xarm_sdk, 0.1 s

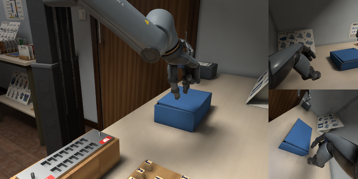R 510 -208 146, 13 -3 -99, 47 88 3, 21, tips 17 20 124, 26 72 125, 6 44 75, -13 40 66. L 445 229 155, 19 -58 -79, -96 6 -28, 49, tips 17 -9 123, 26 -74 125, 6 -75 125, -15 -73 121. Base. Camera 577 -831 376, -32 88 -34, 94 33 -1
right.set_servo_cartesian([510.0, -208.2, 145.9, 178.0, 7.5, 151.4])
right.set_gripper_position(187)
right.move_thumb(17.1, 20.1, 123.8)
right.move_index(25.8, 71.8, 124.9)
right.move_middle(5.6, 43.7, 75.1)
right.move_ring(-13.1, 40.4, 66.4)
left.set_servo_cartesian([445.1, 229.2, 154.9, -160.5, -32.8, -104.7])
left.set_gripper_position(433)
left.move_thumb(17.0, -9.1, 123.4)
left.move_index(26.0, -74.2, 124.6)
left.move_middle(5.6, -74.8, 124.9)
left.move_ring(-14.9, -72.9, 120.9)
base.move(0.0, 0.0, 0.0)

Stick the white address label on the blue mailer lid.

right.set_servo_cartesian([509.7, -207.9, 146.2, 178.1, 7.6, 151.4])
right.set_gripper_position(186)
right.move_thumb(17.2, 20.0, 123.8)
right.move_index(25.7, 72.0, 124.9)
right.move_middle(5.6, 43.7, 75.7)
right.move_ring(-13.2, 39.7, 66.4)
left.set_servo_cartesian([438.9, 280.9, 158.4, -154.2, -27.2, -106.4])
left.set_gripper_position(304)
left.move_thumb(17.0, -21.0, 123.5)
left.move_index(25.8, -70.5, 124.6)
left.move_middle(5.6, -70.6, 124.8)
left.move_ring(-15.0, -69.5, 120.9)
